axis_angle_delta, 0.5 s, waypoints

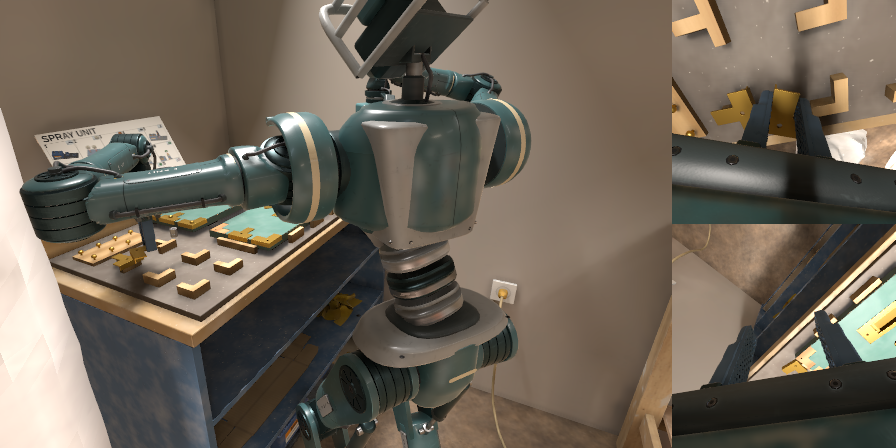R 359 -138 228, 0 0 -100, 0 100 0, 60. L 340 457 82, 0 1 -100, -99 -17 0, 24. Base. Camera -559 439 461, 83 -41 -39, -44 -90 -1

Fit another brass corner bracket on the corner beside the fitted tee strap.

right position: 0.0 0.0 0.0
left position: 8.6 -14.6 0.7; rotation: 0.00 0.00 1.00 25.2; gripper: 1.4
base: 0.0 0.0 0.0
